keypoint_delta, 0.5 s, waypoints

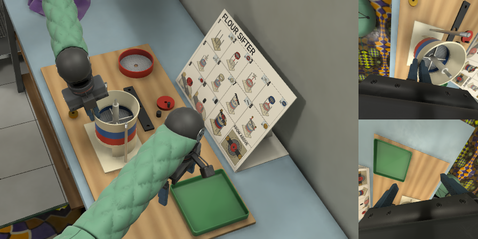R 81 1153 852, -1 100 0, -55 0 -84, 110. L -148 1208 1118, 21 97 9, 89 -23 40, 6. Base. Camera 1369, 6 73 68, 100 -7 0

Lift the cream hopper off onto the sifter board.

R500500500 L501403494495500497506498502
